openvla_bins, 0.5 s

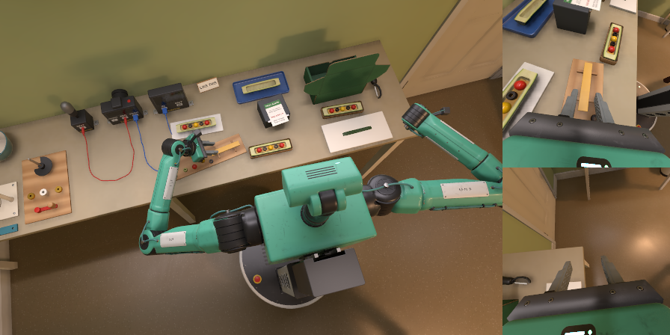R 696 -165 1380, 56 7 83, 33 90 -30, 57. L -165 -84 1493, 67 -4 74, 38 88 -30, 33. Base. Camera 1461, -2 -31 -95

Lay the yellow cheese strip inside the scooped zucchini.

128 128 128 128 128 128 133 145 131 158 128 127 126 76 128 128 128
